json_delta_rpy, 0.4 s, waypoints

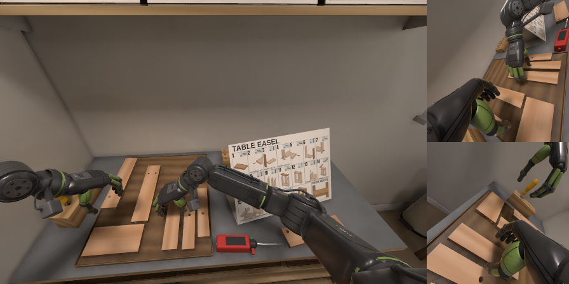R 464 51 62, 0 2 -100, 16 99 2, 58, tips 15 11 124, 21 83 126, 4 83 125, -13 84 122, -27 85 109. L 472 229 176, 3 0 -100, -66 75 -2, 60, tips 15 -10 125, 21 -84 125, 4 -84 125, -12 -85 122, -28 -87 109. Base. Head -13 38. Camera 108 -17 636, 77 -18 -61, -22 -98 0

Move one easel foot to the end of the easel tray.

{"right": {"position": {"x": 0.2, "y": -2.2, "z": -0.1}, "rotation": {"roll": 0.1, "pitch": 0.0, "yaw": -0.1}, "thumb": {"thumb_x": 0.1, "thumb_y": -0.3, "thumb_z": 0.0}, "index": {"index_x": 0.0, "index_y": -0.2, "index_z": -0.7}, "middle": {"middle_x": 0.0, "middle_y": 0.1, "middle_z": 0.0}, "ring": {"ring_x": 0.0, "ring_y": -0.6, "ring_z": 0.0}, "little": {"little_x": -0.1, "little_y": 0.0, "little_z": 0.0}}, "left": {"position": {"x": 0.1, "y": 0.1, "z": -0.2}, "thumb": {"thumb_x": 0.1, "thumb_y": 0.3, "thumb_z": 0.0}, "index": {"index_x": 0.0, "index_y": -0.2, "index_z": 0.0}, "middle": {"middle_x": 0.0, "middle_y": -0.2, "middle_z": 0.0}, "ring": {"ring_x": 0.0, "ring_y": 0.2, "ring_z": 0.0}, "little": {"little_x": -0.2, "little_y": 0.4, "little_z": -0.3}}, "base": {"forward": 0.0, "left": -0.2, "turn_left": 0.0}}
